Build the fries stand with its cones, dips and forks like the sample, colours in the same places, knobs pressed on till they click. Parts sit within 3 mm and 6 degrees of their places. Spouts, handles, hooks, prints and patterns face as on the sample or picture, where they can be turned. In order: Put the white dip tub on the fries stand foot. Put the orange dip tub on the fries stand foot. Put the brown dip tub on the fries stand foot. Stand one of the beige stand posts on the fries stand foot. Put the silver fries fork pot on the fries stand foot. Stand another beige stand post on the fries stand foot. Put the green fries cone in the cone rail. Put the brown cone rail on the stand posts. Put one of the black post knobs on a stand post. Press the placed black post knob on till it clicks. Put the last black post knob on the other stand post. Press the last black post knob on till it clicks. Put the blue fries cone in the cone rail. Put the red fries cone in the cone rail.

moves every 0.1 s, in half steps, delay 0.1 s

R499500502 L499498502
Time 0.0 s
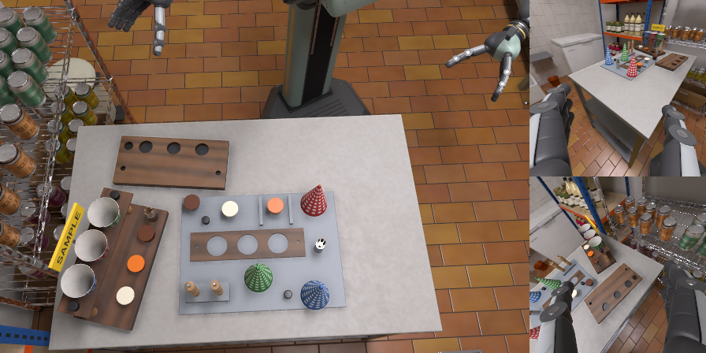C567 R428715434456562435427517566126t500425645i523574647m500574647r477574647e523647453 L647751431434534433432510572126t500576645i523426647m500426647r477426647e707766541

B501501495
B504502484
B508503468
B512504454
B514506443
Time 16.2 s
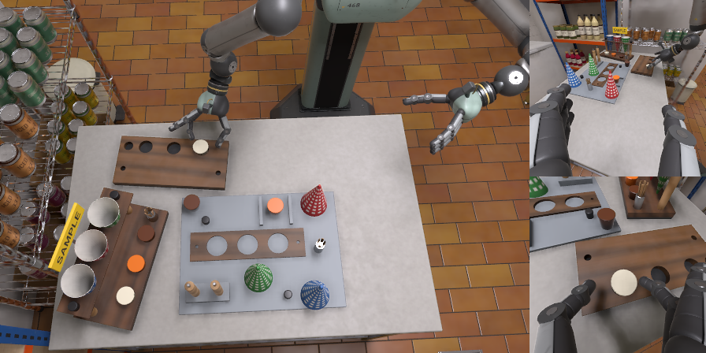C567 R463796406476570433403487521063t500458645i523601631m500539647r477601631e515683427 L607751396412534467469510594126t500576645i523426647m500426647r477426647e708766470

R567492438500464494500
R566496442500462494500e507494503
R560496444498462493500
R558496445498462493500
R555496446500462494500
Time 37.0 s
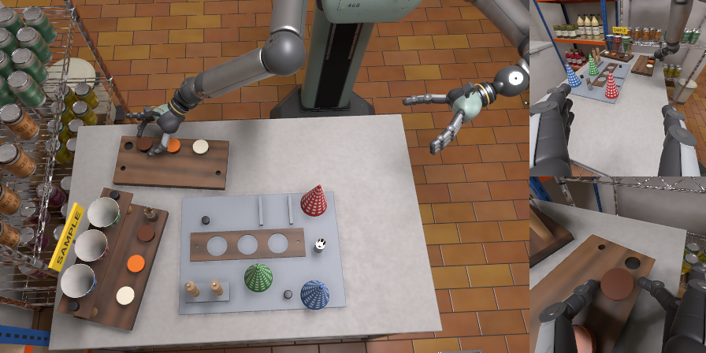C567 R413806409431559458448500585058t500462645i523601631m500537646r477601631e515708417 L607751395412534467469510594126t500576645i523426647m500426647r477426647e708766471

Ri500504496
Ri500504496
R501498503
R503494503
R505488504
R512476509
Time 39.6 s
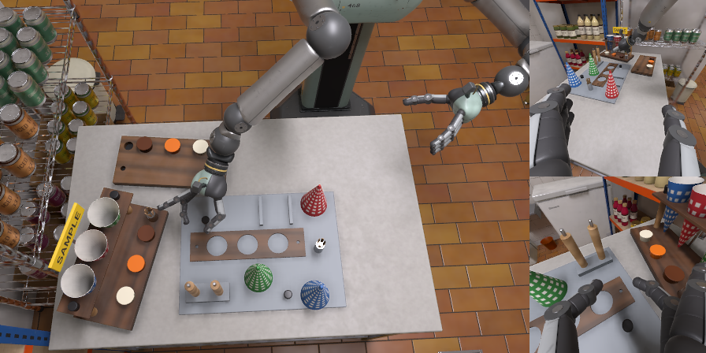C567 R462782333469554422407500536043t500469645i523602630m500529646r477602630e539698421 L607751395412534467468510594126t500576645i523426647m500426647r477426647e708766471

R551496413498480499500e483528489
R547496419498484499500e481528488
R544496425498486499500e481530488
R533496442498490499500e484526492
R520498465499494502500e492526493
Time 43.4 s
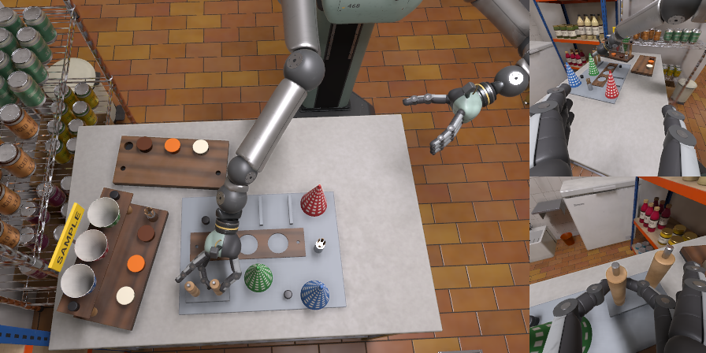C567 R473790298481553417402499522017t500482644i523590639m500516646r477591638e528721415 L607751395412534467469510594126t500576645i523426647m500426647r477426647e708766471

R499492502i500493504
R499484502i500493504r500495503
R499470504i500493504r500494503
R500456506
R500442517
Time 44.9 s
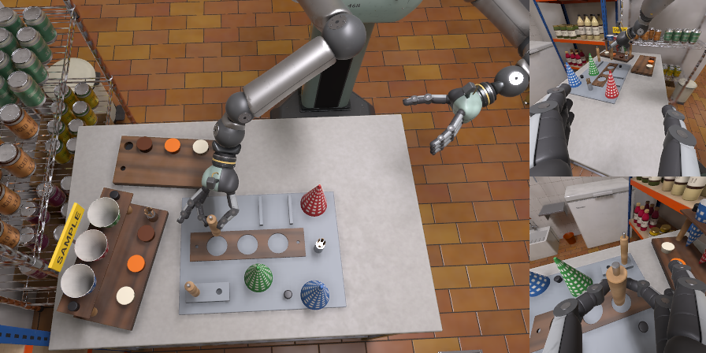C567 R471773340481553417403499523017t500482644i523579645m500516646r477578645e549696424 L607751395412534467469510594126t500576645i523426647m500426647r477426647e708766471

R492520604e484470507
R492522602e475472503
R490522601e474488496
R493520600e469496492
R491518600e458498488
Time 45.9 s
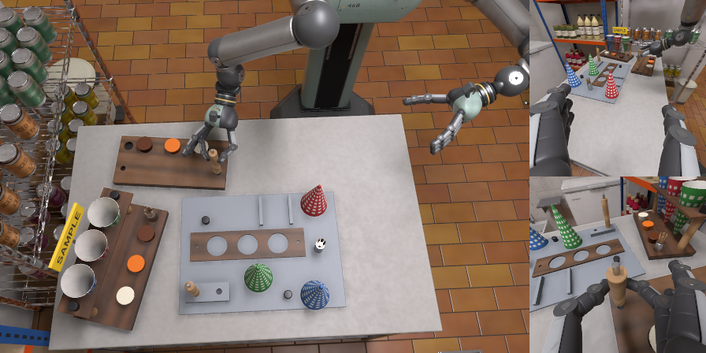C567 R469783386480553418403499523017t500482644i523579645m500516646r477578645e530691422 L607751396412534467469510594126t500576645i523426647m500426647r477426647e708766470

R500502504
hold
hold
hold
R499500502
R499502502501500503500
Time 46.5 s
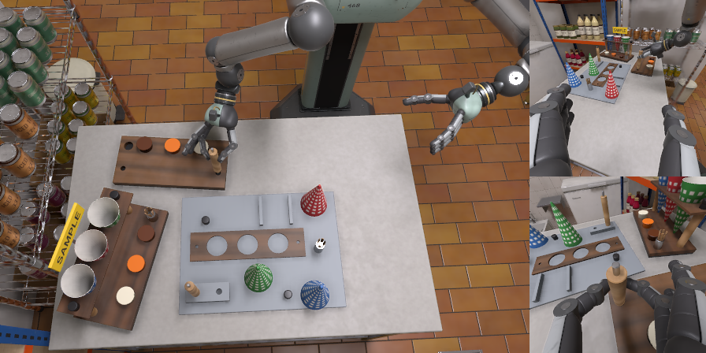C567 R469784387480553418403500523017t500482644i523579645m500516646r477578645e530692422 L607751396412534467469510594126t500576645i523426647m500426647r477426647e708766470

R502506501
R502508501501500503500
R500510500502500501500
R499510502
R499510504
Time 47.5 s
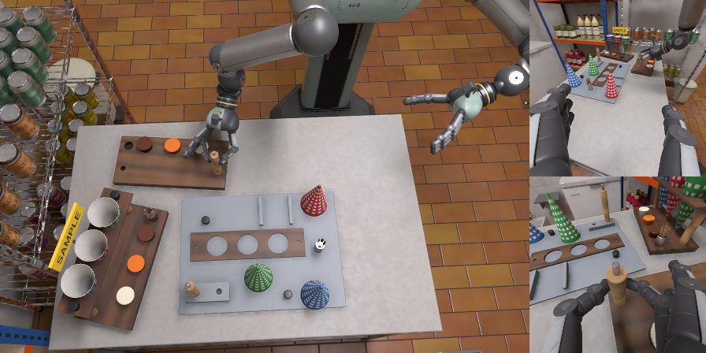C567 R470788386479554419403498523017t500482644i523579645m500516646r477578645e532695421 L607751396412534467469510594126t500576645i523426647m500426647r477426647e708766470

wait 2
R499502504
hold
Rt500517493m500473487
Rt500506498m500490497
Rt500499500m500500501
Rm500501500
Rt500499500
Rt500499500m500500499
Rt500497500m500502499
Rt500492500i500508496m500507500r500508496
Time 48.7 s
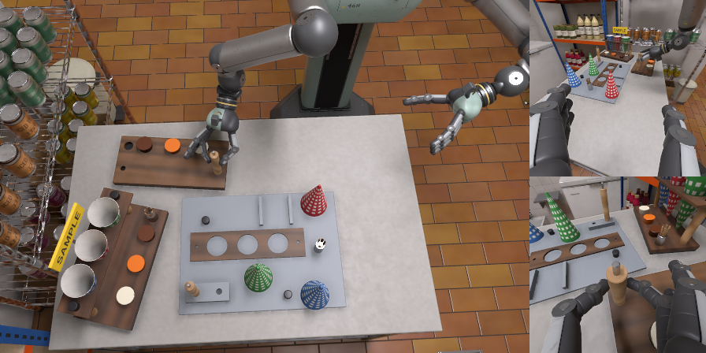C567 R470788386479554419403498523022t500479644i523579645m500519646r477578645e532696421 L607751395412534467469510594126t500576645i523426647m500426647r477426647e708766470

Rt500490500i500514492m500510500r500516491
Rt500493501i500514492m500507501r500517490
Ri500512492r500516490
Ri500509493r500510492
R499498504r500507494
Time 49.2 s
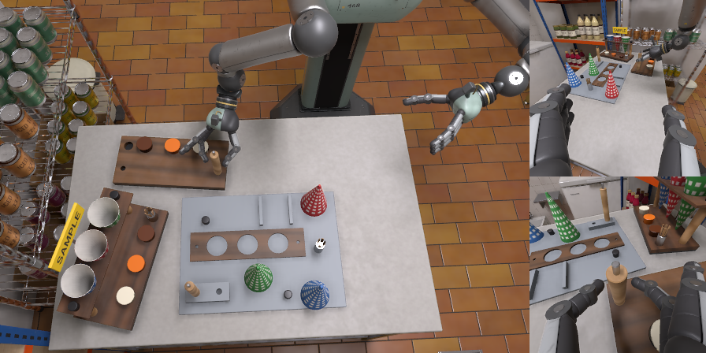C567 R470788386479554419403498523039t500471645i523596635m500528647r477598633e532695421 L607751395412534467469510594126t500576645i523426647m500426647r477426647e708766470

hold
Rr500503498
hold
hold
R499488502504500500500
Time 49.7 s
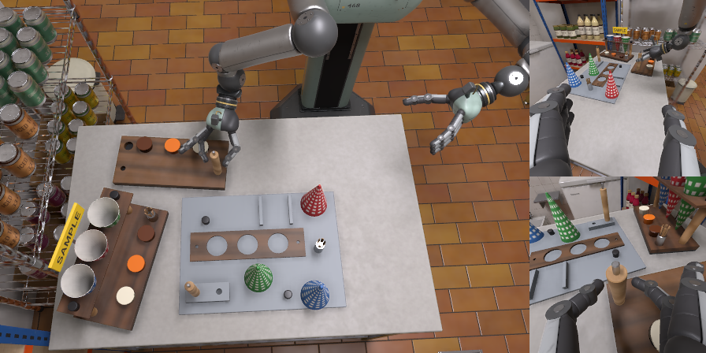C567 R470788387479554419403498523040t500471645i523596635m500528647r477603629e532695421 L607751395412534467469510594126t500576645i523426647m500426647r477426647e708766470

R499476502510500497500i500504496
R499460502517500496500i500505496
R499446502523500496500i500504497e545450533
R497440501526500495500
R495440502526500493500i500504496
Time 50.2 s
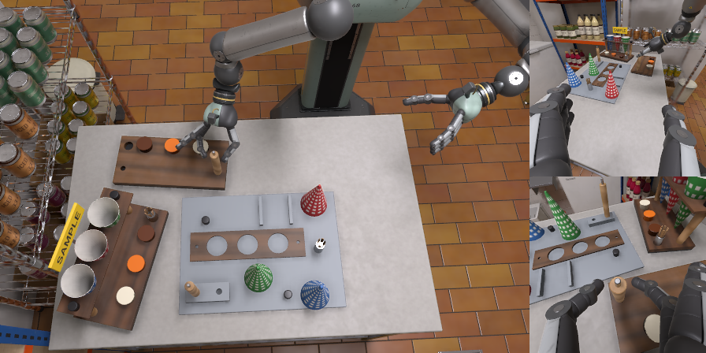C567 R470777386482568429403498523040t500471645i523599632m500528647r477603629e542684428 L607751396412534467469510594126t500576645i523426647m500426647r477426647e708766471

R488450504521500495500
R480466507516500498500i500503497
R473482509
R470496510
R475504509
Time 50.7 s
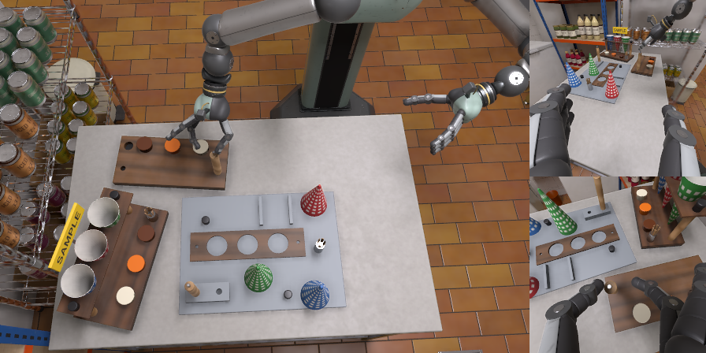C567 R464769388484576438403498523040t500471645i523602629m500528647r477603629e540679430 L607751395412534467469510594126t500576645i523426647m500426647r477426647e708766471

R484508507
R493512502
R497514501
R499514502
R499516502
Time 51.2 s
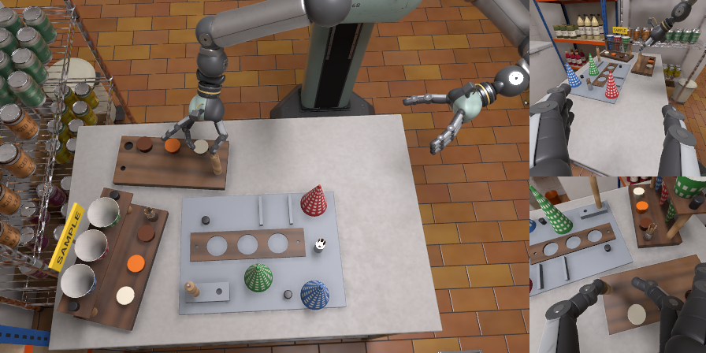C567 R462772388484576437403498523039t500471645i523602629m500528647r477603629e537680429 L607751396412534467469510594126t500576645i523426647m500426647r477426647e708766471

R499518502t500499500
R497518501503500499500t500498501
Rt500497501
Rt500495502
hold
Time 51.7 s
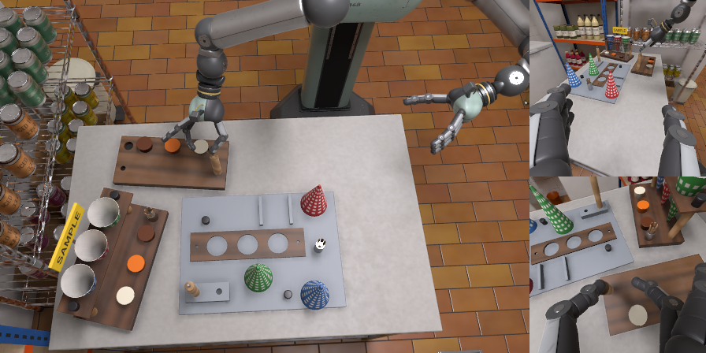C567 R462773388485576437403499523037t500473644i523602629m500528647r477603629e536681428 L607751396412533467469510594126t500576645i523426647m500426647r477426647e708766470

Rt500494502
Rt500494502
R499518504t500494502
R499522504t500494502
R499528504e500512494
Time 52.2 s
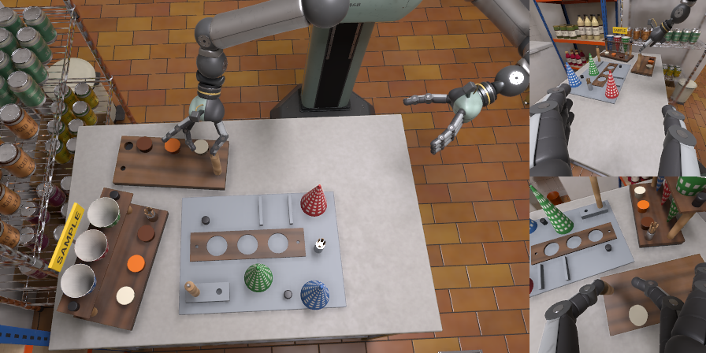C567 R463773388485576437403499522039t500471644i523602629m500528647r477603629e536681428 L608751396412533467469510594126t500576645i523426647m500426647r477426647e708766470

R496532505
R496532505t500495502
R497530503t500495502
hold
R499518504
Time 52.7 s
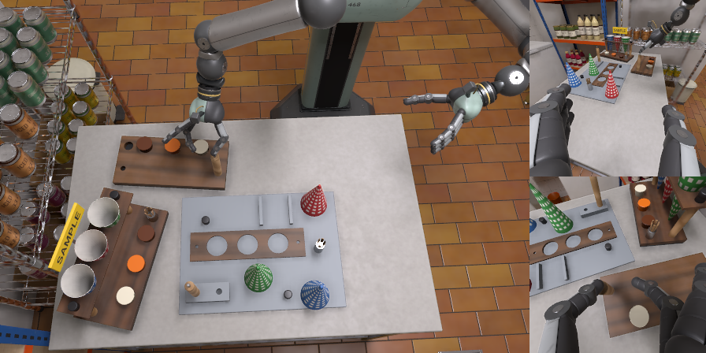C567 R463775388485576436403500522040t500471644i523602629m500528647r477603629e534682428 L608751396412533467469510594126t500576645i523426647m500426647r477426647e707766470

R499514504
R497508501
R497504501t500495502
R499500502t500496502
hold
R499500502t500498501
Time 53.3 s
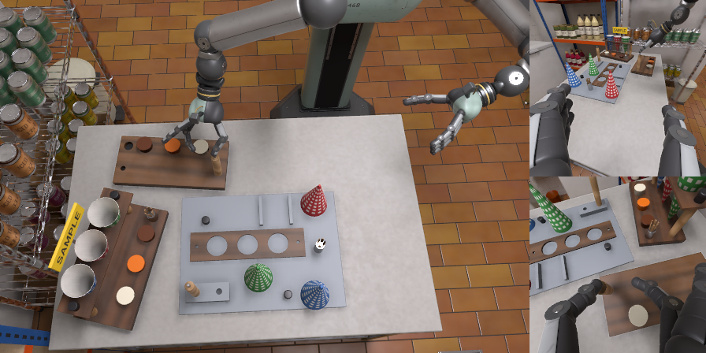C567 R462774388485576437403499523043t500467646i523602629m500528647r477603629e536681428 L607751395412534467469510594126t500576645i523426647m500426647r477426647e708766470

Rt500499501
Rt500501500
R500498504
R500494504t500501499
R499488502t500502499
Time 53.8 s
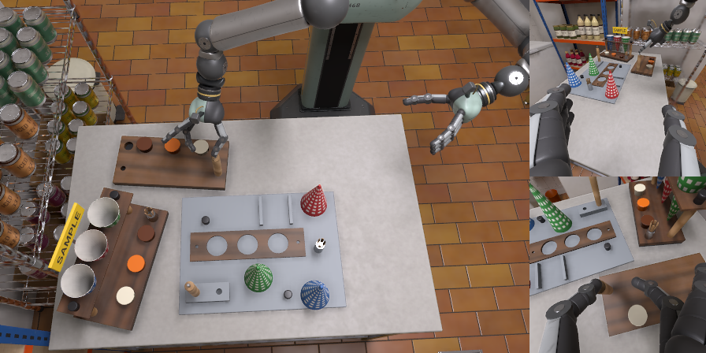C567 R462774388484577438403498523043t500468646i523602629m500528647r477603629e536681428 L607751395412534467469510594126t500576645i523426647m500426647r477426647e708766470

R499484502t500502499
R499486502t500502499
R499490504
hold
hold
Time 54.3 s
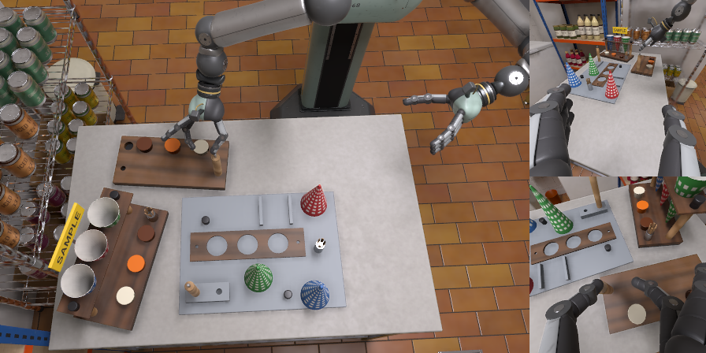C567 R462771388484577438403498523040t500470645i523602629m500528647r477603629e537680429 L607751396412534467469510594126t500576645i523426647m500426647r477426647e708766470

R499498502
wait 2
R499492502
R499486502e503490508
R499488502e493474517
Re482462523
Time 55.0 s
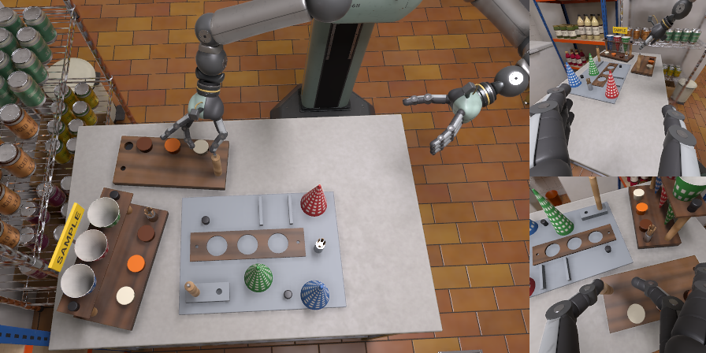C567 R462769388484577438403498523040t500470645i523602629m500528647r477603629e537676432 L607751395412534467469510594126t500576645i523426647m500426647r477426647e708766470

Re476458527
Re474458528
R503494499t500498500m500502500e480462529
R517476489500496500500t500496500m500504500e505472526
R535460477500492500500e532482523
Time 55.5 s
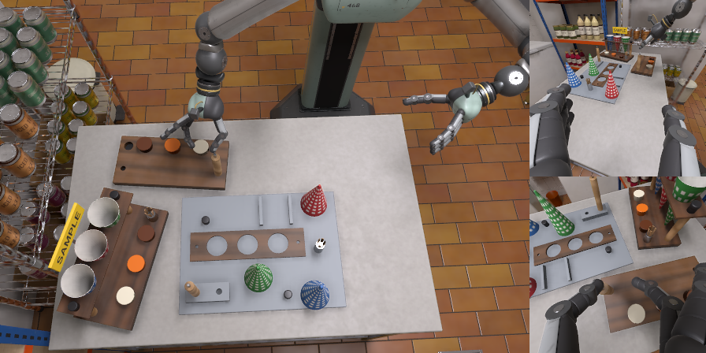C567 R464767387485577438402498521043t500469645i523602629m500529647r477603629e532665440 L607751396412534467469510594126t500576645i523426647m500426647r477426647e708766470

R556454462499486502500e546490520
R573458451497482501500e542486525
R581466446498478499500e532490521
R583474442498474499500
R583482442496470499500e517502505
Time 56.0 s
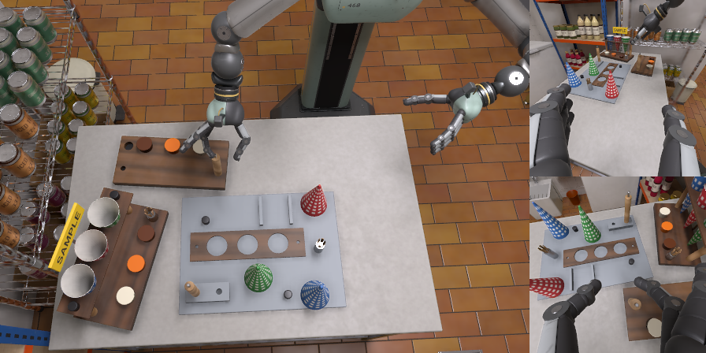C567 R483757373496576435400498503047t500467645i523602629m500532647r477603629e543663445 L607751396412534467469510594126t500576645i523426647m500426647r477426647e708766470

R583488442496470499500e502500501
R583492442497468497500e498504493
R583500442496468499500e498514484
R581510441496468499500
R581516441497466497500
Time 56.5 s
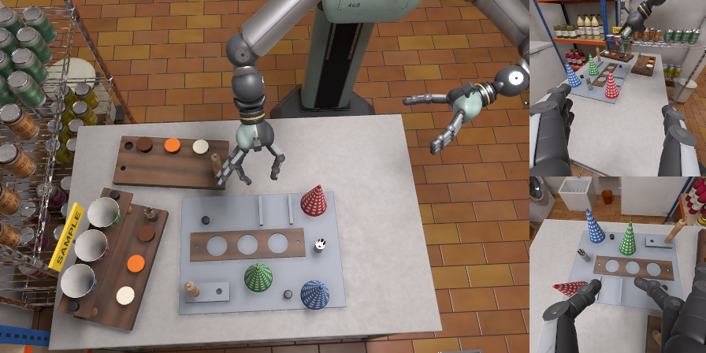C567 R506756356516574435403499474047t500467645i523602629m500532647r477603629e544665443 L607751396412534467469510594126t500576645i523426647m500426647r477426647e708766470

R581526441497466497500
R578536444496468499500
R571550450496470499500
R563562454497470497500e484566447
R551574462497472497500e490582444
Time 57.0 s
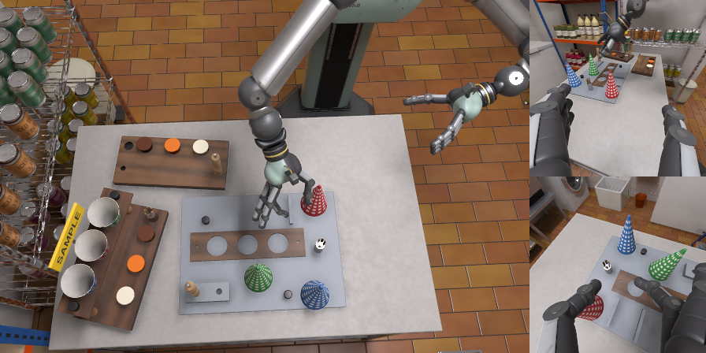C567 R527768341537572441416499447047t500467645i523602629m500532647r477603629e541677432 L607751396412534467468510594126t500576645i523426647m500426647r477426647e708766471

R542584469499474497500e495594447
R532590478499478497500
R521582485497484497500e487582463
R511560494498490499500e495566474
R504538500498494499500e497544486
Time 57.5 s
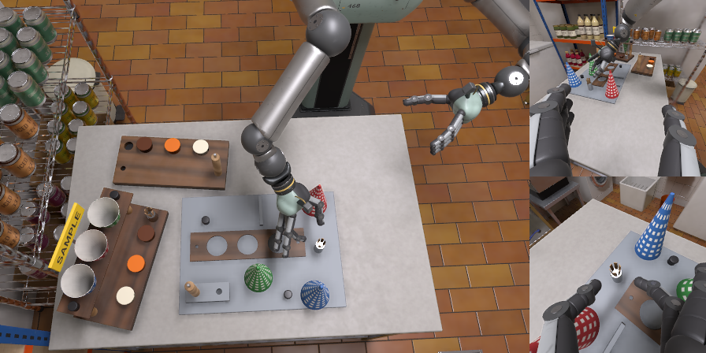C567 R536790334548571449427500432047t500467645i523602629m500532647r477603629e539699421 L607751395412534467469510594126t500576645i523426647m500426647r477426647e708766471

R501516503
hold
hold
hold
R500502500498494499500
R499506497496490499500
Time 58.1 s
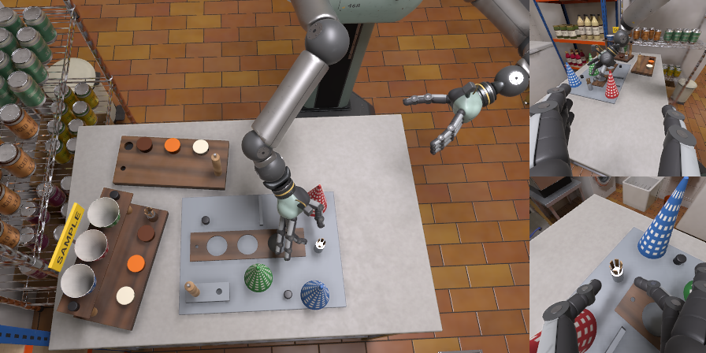C567 R536792334549570449428500431047t500467645i523602629m500532647r477603629e538702420 L607751396412534467469510594126t500576645i523426647m500426647r477426647e708766471

R498512495492482499500
R501516492488476497500t500502500m500498500
R504522491488476497500m500496499
R507522492491478496500t500507499i500497503m500490498r500498502
R512522492494486498500t500501500i500501500m500499500r500500499
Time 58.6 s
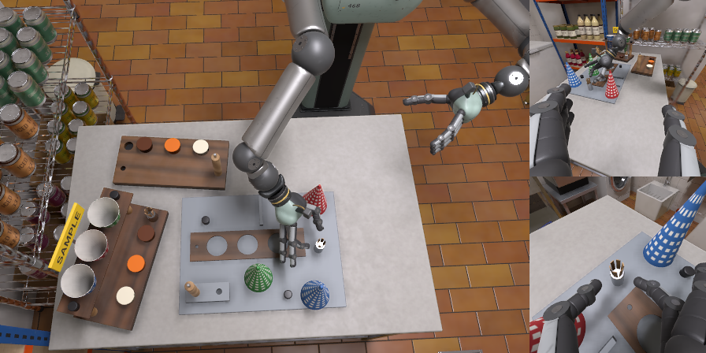C567 R537797332559566453442494419044t500468645i523602629m500529646r477603629e529712416 L607751395412534467469510594126t500576645i523426647m500426647r477426647e708766471

R513520490496494499500t500501500
R514518491t500499500e500536496
R516520493r500504496e508536497
R513514494r500504496e501526496
R508508497e502516501
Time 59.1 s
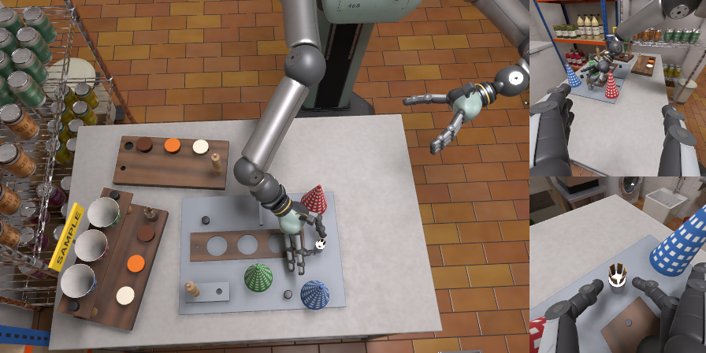C567 R541803329562564455446493416041t500470645i523601630m500529647r477599632e528719416 L607751396412534467469510594126t500576645i523426647m500426647r477426647e708766471

Re503514499
hold
hold
Rt500501500m500498500r500504497
Rt500505500m500495500
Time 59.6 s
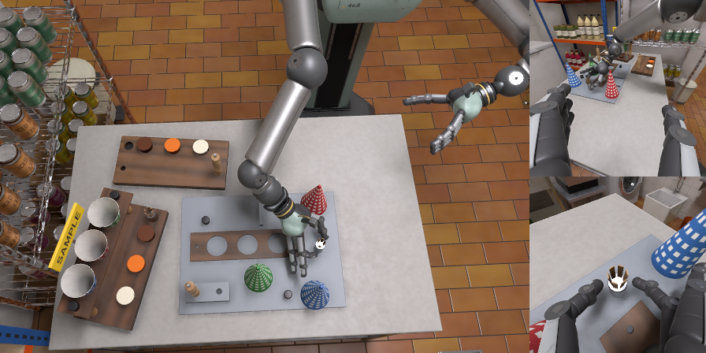C567 R542804328562564455446493416042t500470645i523601630m500529647r477599632e529720416 L607751396412534467469510594126t500576645i523426647m500426647r477426647e708766471

Rt500508500m500492500
Rt500511500m500490500
Rt500512500m500488500
Rt500502499i500501499m500496499r500499500
Rt500505498i500499501m500490496r500497503
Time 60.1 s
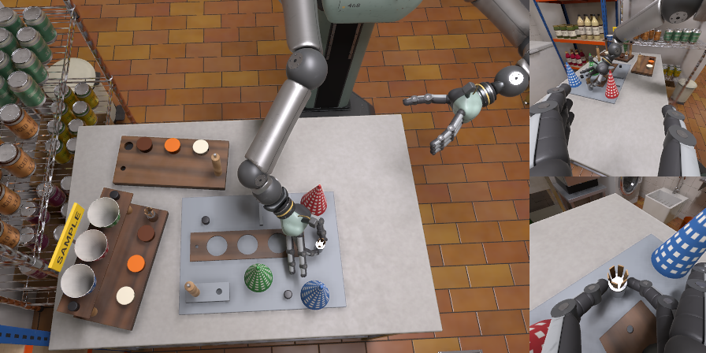C567 R542804328562564455446493416023t500479645i523601630m500520647r477603629e529720416 L607751395412534467469510594126t500576645i523426647m500426647r477426647e708766471

Rt500509496i500496503m500483493r500494505
Rt500512496i500493506m500482493r500494505
Rt500513495i500493505m500482493r500494505
Ri500494505r500494505
Ri500493505r500493505
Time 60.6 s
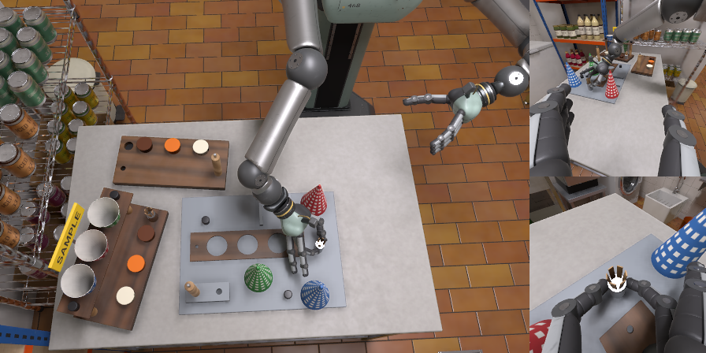C567 R542804328562564455446493416021t500479644i523594636m500518646r477596635e529720416 L607751395412534467469510594126t500576645i523426647m500426647r477426647e708766471

Ri500493504r500493505
hold
R499490504i500496502r500496502
R496478505i500494503r500498501
R487456510500506500500
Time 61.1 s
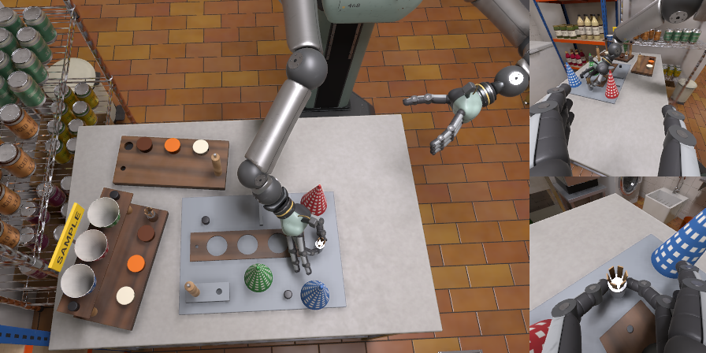C567 R542803328562564455446493416021t500479644i523586641m500518646r477587641e530719416 L607751395412534467469510594126t500576645i523426647m500426647r477426647e708766471

R474436516500514500500i500494503r500496502
R457424528500522500500
R440424539500528500500i500496501e531426521
R428432543500534500500r500496502e527428524
R422444545500536500500e517434524
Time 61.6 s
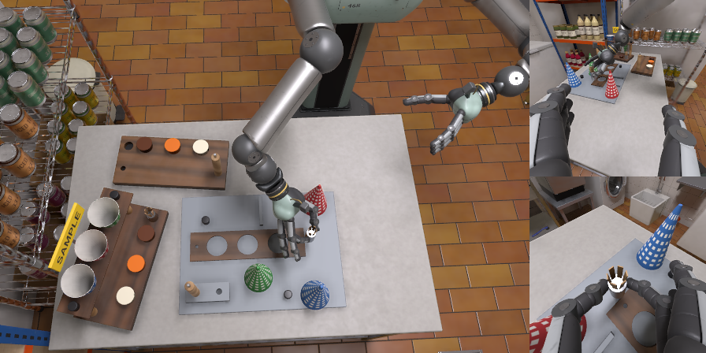C567 R531785335552564443431493428021t500479644i523578645m500518646r477583643e539700420 L607751396412533467469510594126t500576645i523426647m500426647r477426647e708766471

R421454544500536500500e507432526
R422462547500538500500e509442525
R426468546502538501500e519460523
R429472543502538501500r500498501e524470522
R433476540500538500500e524476520
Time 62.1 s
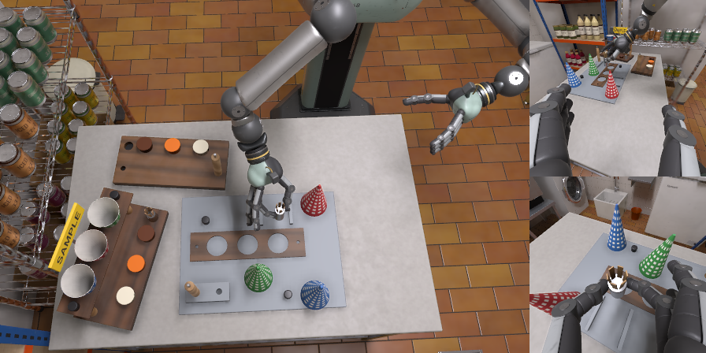C567 R510774347529564429410493457021t500479644i523577645m500518646r477580644e543686427 L607751396412534467469510594126t500576645i523426647m500426647r477426647e708766471

R431478540500540500500e525480518
R433482538500540500500e528484517
R436484537500538500500e518476520
R436486537500538500500e503462525
R433486538500540500500e495454530
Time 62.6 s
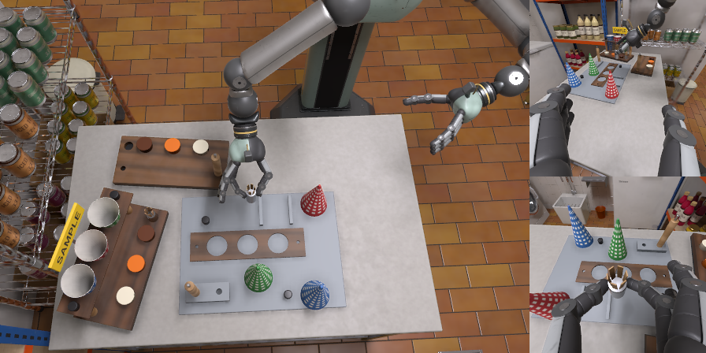C567 R492770357502564423401493492021t500479644i523577645m500518646r477579645e547678433 L607751395412534467469510594126t500576645i523426647m500426647r477426647e708766471

R436488537500538500500e490456531
R438490538502540501500e499468525
R439492536502540501500e500474522
R437492535499540502500e500480517
R439494536499538502500e493482512
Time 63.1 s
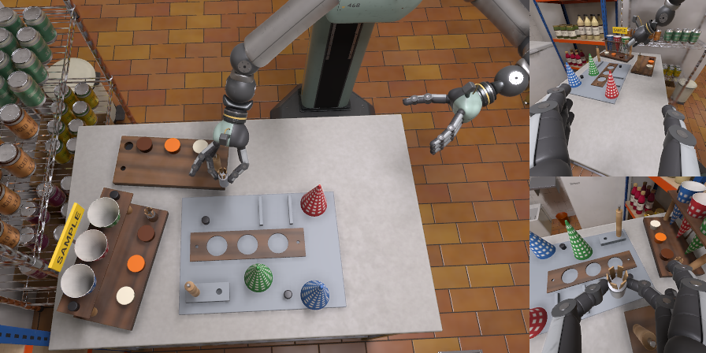C567 R474767367474564428404493529021t500479644i523577645m500518646r477579645e546669440 L607751396412534467469510594126t500576645i523426647m500426647r477426647e708766470

R439494536500538500500e495490507
R437496535500540500500e504502500
R437500535502540501500
R438500534502538501500
R438500534500538500500
